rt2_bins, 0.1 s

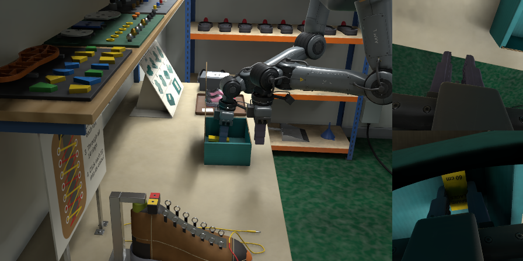R 393 -16 21, 10 1 -99, 9 -100 -1, 28. L 266 229 142, 0 0 -100, 9 -100 0, 19. Base. Camera 330 1507 739, 10 -91 -41, -99 -12 1

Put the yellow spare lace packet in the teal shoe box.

0 128 128 128 128 128 128 131 128 128 128 128 128 128 202 128 128 128
